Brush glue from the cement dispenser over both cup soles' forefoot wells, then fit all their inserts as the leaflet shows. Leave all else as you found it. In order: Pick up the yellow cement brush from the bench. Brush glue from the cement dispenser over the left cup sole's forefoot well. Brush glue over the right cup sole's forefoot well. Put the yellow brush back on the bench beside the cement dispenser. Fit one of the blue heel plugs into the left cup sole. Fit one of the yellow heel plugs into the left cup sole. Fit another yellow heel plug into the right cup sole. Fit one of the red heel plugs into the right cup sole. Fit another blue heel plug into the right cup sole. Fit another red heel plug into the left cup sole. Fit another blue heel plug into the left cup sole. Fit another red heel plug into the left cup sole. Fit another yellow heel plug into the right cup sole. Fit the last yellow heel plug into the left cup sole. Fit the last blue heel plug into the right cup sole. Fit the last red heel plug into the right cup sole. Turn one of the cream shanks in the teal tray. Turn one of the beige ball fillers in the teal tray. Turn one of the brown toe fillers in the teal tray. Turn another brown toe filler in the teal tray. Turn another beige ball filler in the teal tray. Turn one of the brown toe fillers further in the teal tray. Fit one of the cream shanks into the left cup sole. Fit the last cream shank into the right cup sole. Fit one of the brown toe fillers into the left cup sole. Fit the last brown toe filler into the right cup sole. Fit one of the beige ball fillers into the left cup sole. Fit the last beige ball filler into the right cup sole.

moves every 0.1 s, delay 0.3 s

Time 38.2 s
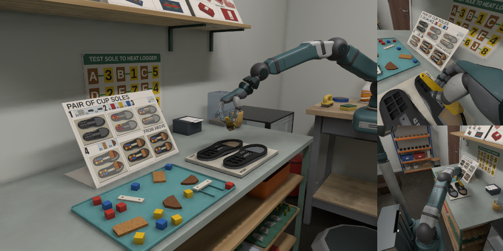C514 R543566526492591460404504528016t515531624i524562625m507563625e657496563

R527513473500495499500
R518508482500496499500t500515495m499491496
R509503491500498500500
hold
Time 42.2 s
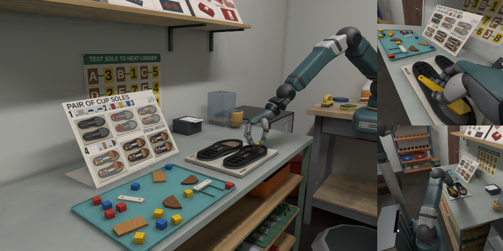C514 R569585514495590456402504521016t514532624i524562625m506563624e667486558

R488500481500498500500
R485498493500500500500
R483497506500502500500t500517494
R486498514500503500500
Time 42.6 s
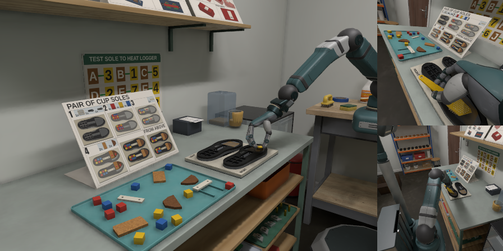C514 R568585505497590456402504517016t515531624i524562625m506563624e666488554

R492498517500503500500t500515495
R502499519500503500500
R511500519
R516501513
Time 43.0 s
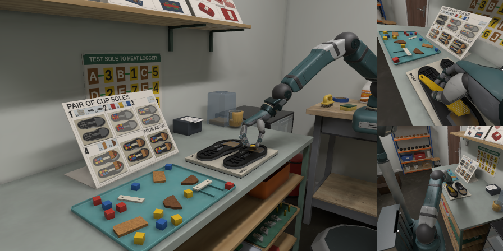C514 R562585508496590456402505519016t515532624i524562625m506563624e663491554

R518501505
R516501495500499500500
R513501486500497500500
R504502480500497500500
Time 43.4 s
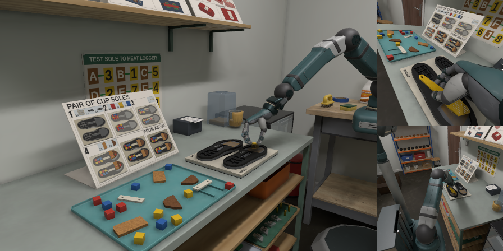C514 R566585514495590457402505522016t515532624i524562625m506563624e665487557

R496501478500497500500
R491501480500498500500
R490499483500498500500
R494494491
